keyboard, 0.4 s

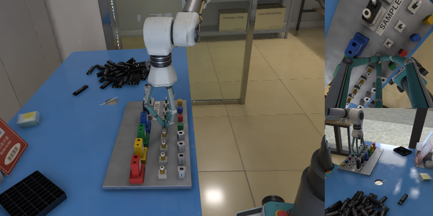R -21 496 690, 0 100 -1, 100 0 1, 4, tips 0 -7 199, 8 4 199, -8 4 199. Base. Camera 538, -3 54 84, 100 6 0

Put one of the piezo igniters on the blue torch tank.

> a39 r46 w10 x4 index -2 1 0 middle 0 1 0
